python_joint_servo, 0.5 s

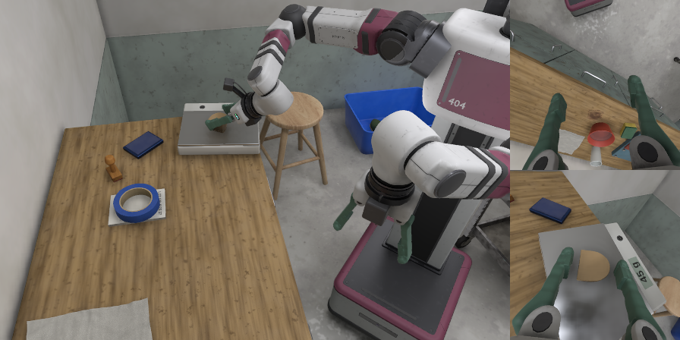R joints -14 83 114 -154 96 107, 286 -586 78, 7 -81 -58, -100 -9 0, 68. L joints 89 -5 33 -163 115 -149, 524 -62 200, 0 0 -100, 0 100 0, 100. Torso joints 657. Camera 972 12 756, -59 -41 -70, -58 82 0
right.servo_j([-0.245, 1.449, 1.988, -2.689, 1.683, 1.860])
right.gripper.move(0.068)
left.servo_j([1.560, -0.089, 0.579, -2.840, 2.006, -2.606])
left.gripper.move(0.100)
torso.move(0.657)

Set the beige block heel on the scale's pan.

right.servo_j([-0.150, 1.595, 2.191, -2.490, 1.886, 1.980])
right.gripper.move(0.090)
left.servo_j([1.562, -0.090, 0.575, -2.840, 2.003, -2.606])
